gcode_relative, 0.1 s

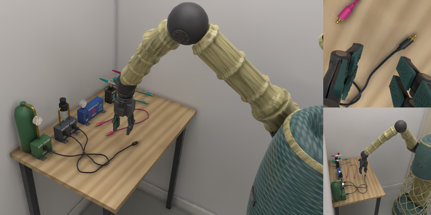R 690 -424 961, 3 0 -100, -98 18 -3, 50. Base. Camera 478 685 1856, 4 -82 -57, -99 -11 9

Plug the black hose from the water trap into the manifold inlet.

G91 G1 X-11.6 Y0.1 Z-5.5 A0.3 B0.3 C-6.1 S50.3
